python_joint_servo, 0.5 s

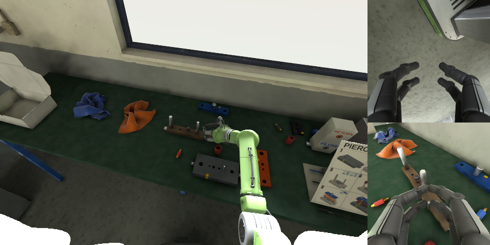R joints 7 2 19 78 62 -73 56, 645 -119 946, 63 52 -58, 63 -77 0, 0, tips 18 -8 146, 18 5 146, -18 10 147, -18 -10 146. L joints 99 -13 6 51 141 53 136, -22 365 574, -31 -1 -95, -60 -78 20, 39, tips 18 28 147, 18 -28 146, -18 -28 146, -18 28 147. Torso joints 804. Base. Head 0 50. Camera 110 0 1647, 64 0 -77, 0 -100 0
right.servo_j([0.126, 0.038, 0.330, 1.364, 1.089, -1.281, 0.985])
right.gripper.move(0.000)
right.move_thumb(0.018, -0.008, 0.146)
right.move_index(0.018, 0.005, 0.146)
right.move_middle(-0.018, 0.010, 0.147)
right.move_ring(-0.018, -0.010, 0.146)
left.servo_j([1.723, -0.220, 0.113, 0.888, 2.454, 0.920, 2.382])
left.gripper.move(0.039)
left.move_thumb(0.018, 0.028, 0.147)
left.move_index(0.018, -0.028, 0.146)
left.move_middle(-0.018, -0.028, 0.146)
left.move_ring(-0.018, 0.028, 0.147)
torso.move(0.804)
base.move(0.000, 0.000, 0.000)
head.move(0.002, 0.872)

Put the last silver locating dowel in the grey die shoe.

right.servo_j([-0.052, -0.355, 0.407, 1.745, 0.542, -1.017, 1.519])
right.move_thumb(0.018, -0.005, 0.146)
right.move_index(0.018, 0.002, 0.145)
right.move_middle(-0.018, 0.004, 0.145)
right.move_ring(-0.018, -0.006, 0.145)
left.servo_j([1.721, -0.227, 0.126, 0.882, 2.453, 0.921, 2.385])
left.gripper.move(0.040)
left.move_index(0.018, -0.028, 0.147)
left.move_middle(-0.018, -0.028, 0.147)
left.move_ring(-0.018, 0.028, 0.146)
